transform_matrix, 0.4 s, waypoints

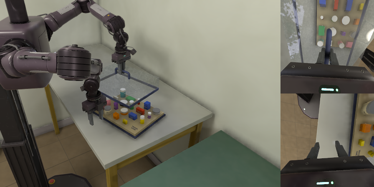R 339 -150 115, 0 0 -100, 77 64 0, 49. L 498 148 227, -1 1 -100, -77 -64 0, 13. Base. Camera 392 -1016 771, 16 84 -51, 98 -18 2
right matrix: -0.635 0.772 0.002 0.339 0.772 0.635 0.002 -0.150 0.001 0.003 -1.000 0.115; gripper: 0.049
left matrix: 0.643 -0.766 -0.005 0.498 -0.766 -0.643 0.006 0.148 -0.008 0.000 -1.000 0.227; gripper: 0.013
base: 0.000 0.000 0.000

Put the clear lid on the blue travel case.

right matrix: -0.635 0.773 0.003 0.332 0.773 0.635 0.000 -0.239 -0.002 0.002 -1.000 0.113
left matrix: 0.662 -0.750 0.001 0.515 -0.750 -0.662 -0.002 0.054 0.002 0.001 -1.000 0.226; gripper: 0.000
